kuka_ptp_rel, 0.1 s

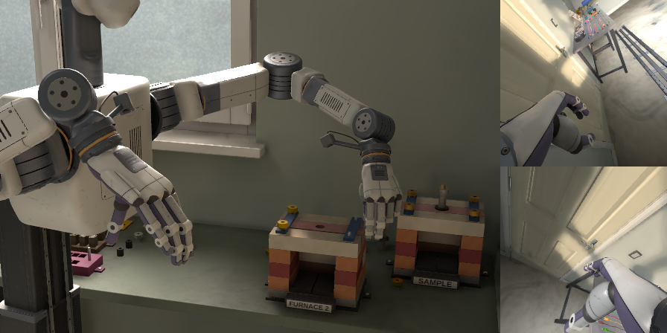R joints 108 89 -74 125 -92 88 -145, 419 -380 491, 0 0 -100, 100 0 0, 96, tips 15 -12 123, 21 106 124, 4 106 125, -13 107 122, -28 104 102. L joints 105 58 -114 93 122 -48 -42, 566 250 304, -1 0 -100, -44 90 1, 35, tips 15 -22 125, 24 -71 126, 6 -72 125, -10 -40 66, -22 -40 59. Torso joints 820. Base. Camera 929 -1181 896, -39 87 -30, 91 41 0

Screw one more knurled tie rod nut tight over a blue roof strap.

R: PTP_REL {A1 0.04, A2 0.01, A3 0.04, A4 0.14, A5 0.01, A6 0.06, A7 0.12}
L: PTP_REL {A1 2.91, A2 0.04, A3 -3.46, A4 2.98, A5 -7.35, A6 3.03, A7 13.38}
L: GRIP(34.4)
